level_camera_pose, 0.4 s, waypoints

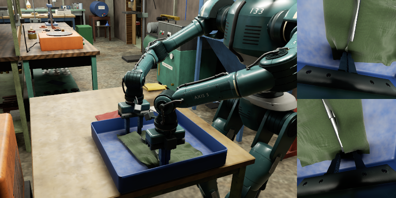R -49 500 913, -2 100 0, -91 -2 -41, 38. L 57 499 706, 0 100 -1, 93 0 38, 2. Base. Camera 518, 1 37 93, 100 -2 0
R488625478498600500409498459038 L514625427500600499593500538002 B500500500

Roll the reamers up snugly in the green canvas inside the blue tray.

R488626478497600500409497459031 L514625426500600499593500538004
